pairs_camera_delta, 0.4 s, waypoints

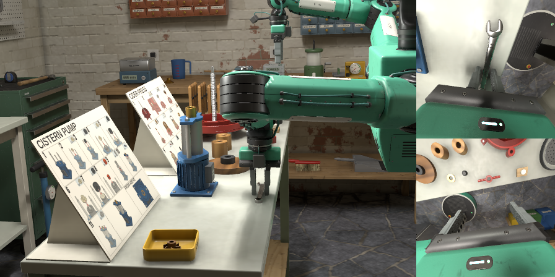R 257 -292 2100, 4 97 22, 18 -23 96, 110. L 145 145 1606, 3 98 22, 99 0 -16, 24. Base. Camera 521, -4 -97 -23

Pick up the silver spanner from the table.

R: position x=+0 y=+0 z=+0 | L: position x=+0 y=+1 z=+1 rotation rx=+0.4 ry=+0.1 rz=-0.3 grip=-24 | base forward=+0 left=+0 turn_left=+0.0
